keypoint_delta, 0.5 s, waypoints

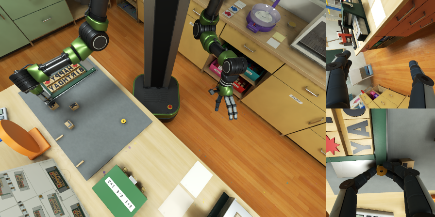R -563 834 412, 3 100 -3, 77 -4 -64, 15, tips 0 -17 145, 12 13 146, -12 17 147. L 381 693 305, 15 62 -77, -11 78 61, 126, tips 0 75 145, 12 -74 147, -12 -74 147. Base. Camera 869, 10 91 41, 99 -10 0

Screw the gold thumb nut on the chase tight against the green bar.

R504499500526500499460501500t500508497i500496499m500492497 L500500500500500500500500500i500500500m500500500 B500500500
